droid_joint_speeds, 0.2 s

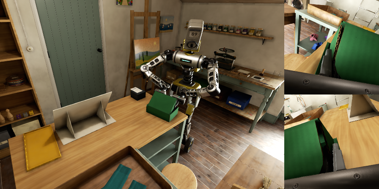R joints 63 30 -119 113 -28 -95 121, 461 -107 109, 98 -3 -18, -4 -100 -8, 8. L joints 63 26 -119 112 -24 -100 122, 457 98 107, 98 8 -19, 10 -99 9, 3. Torso joints 457. Base. Camera 1560 548 845, -71 -51 -48, -60 80 4

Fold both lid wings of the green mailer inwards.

[0.00, -0.01, 0.00, 0.00, 0.01, -0.01, -0.02, 0.81, 0.00, 0.00, 0.00, 0.00, -0.01, 0.00, 0.00, 0.96, 0.000, 0.000, 0.000, 0.00]
